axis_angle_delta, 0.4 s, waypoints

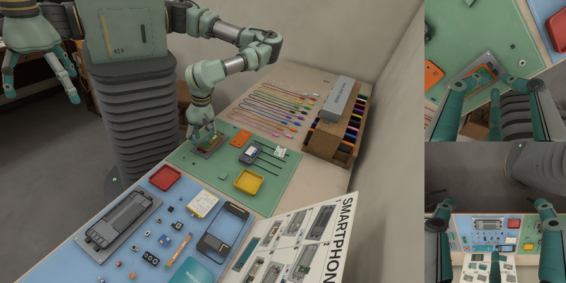R 390 -229 314, 0 0 -100, 0 100 0, 142, tips 0 -82 147, 71 41 147, -71 41 147. L 417 136 59, 0 0 -100, 40 -92 0, 25, tips 0 22 146, 17 -10 146, -17 -10 146. Base. Camera 981 -130 584, -66 38 -65, 45 89 6

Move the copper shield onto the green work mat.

right position: 0.0 0.0 0.0; rotation: -0.46 -0.83 -0.32 0.1
left position: -0.5 1.6 0.0; rotation: 0.00 0.03 1.00 2.1; gripper: 0.0; thumb: 0.0 -1.3 -0.6; index: -1.5 0.9 -0.9; middle: 1.5 0.9 -0.9
base: 0.0 0.0 0.0
